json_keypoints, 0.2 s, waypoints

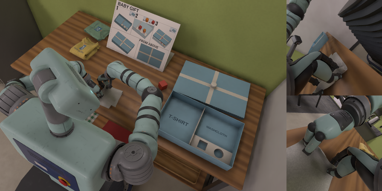R 457 170 13, 0 -12 -99, -3 99 -12, 10, tips 13 26 104, 18 48 105, 3 50 105. L 376 165 15, 0 -13 -99, -3 99 -13, 9, tips 13 -24 105, 18 -46 106, 4 -47 105. Base. Camera -87 -298 994, 51 21 -83, 47 -88 7
{"right": {"points": [456.8, 184.1, 132.4, 457.8, 155.3, 14.9, 456.9, 185.0, 11.4], "thumb": [12.6, 26.4, 104.4], "index": [17.8, 47.6, 105.4], "middle": [3.3, 50.0, 105.0]}, "left": {"points": [375.9, 180.5, 133.7, 376.0, 179.8, 12.8, 376.9, 150.8, 16.5], "thumb": [12.6, -24.2, 104.7], "index": [17.9, -45.5, 105.9], "middle": [3.6, -46.7, 105.4]}, "base": [0.0, 0.0, 0.000]}

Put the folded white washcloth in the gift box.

{"right": {"points": [456.9, 181.5, 130.2, 457.8, 157.2, 12.3, 457.1, 177.0, 9.9], "thumb": [12.5, 30.8, 104.4], "index": [17.8, 43.2, 105.2], "middle": [3.3, 45.1, 105.0]}, "left": {"points": [375.4, 177.1, 132.2, 375.5, 171.7, 11.9, 376.1, 151.9, 14.5], "thumb": [12.5, -30.6, 104.7], "index": [17.9, -39.1, 104.4], "middle": [3.6, -41.8, 105.4]}, "base": [0.0, -0.1, 0.000]}
